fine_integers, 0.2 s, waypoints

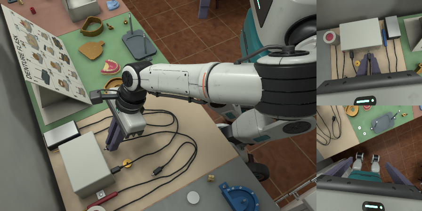R 305 -1 1041, 0 0 -100, 0 -100 0, 128. L 548 378 836, 36 23 -91, 52 -85 -1, 12. Camera 387 670 1501, 5 -54 -84, -100 -6 -2
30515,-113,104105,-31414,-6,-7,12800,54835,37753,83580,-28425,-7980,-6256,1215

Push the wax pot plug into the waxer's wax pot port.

30473,-31,104102,-31413,-9,1,12800,55202,38192,83580,-28426,-7982,-6259,34
